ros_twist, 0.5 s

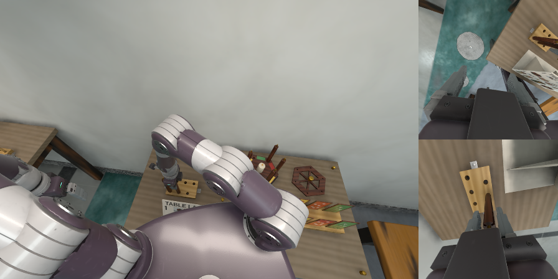R 360 87 166, 0 1 -100, -94 33 0, 38. L 280 421 406, -1 -1 -100, 0 -100 1, 94. Base. Camera 13 -12 1019, 55 -12 -83, -21 -98 0

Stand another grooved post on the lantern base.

right_twist: {linear: {x: -0.001, y: 0.001, z: -0.006}, angular: {x: -0.01, y: 0.01, z: 0.00}}
right_gripper: {position: 0.000}
left_twist: {linear: {x: 0.000, y: 0.000, z: 0.000}, angular: {x: 0.00, y: 0.00, z: 0.00}}
left_gripper: {position: 0.094}
cmd_vel: {linear: {x: 0.000, y: 0.000}, angular: {z: 0.000}}
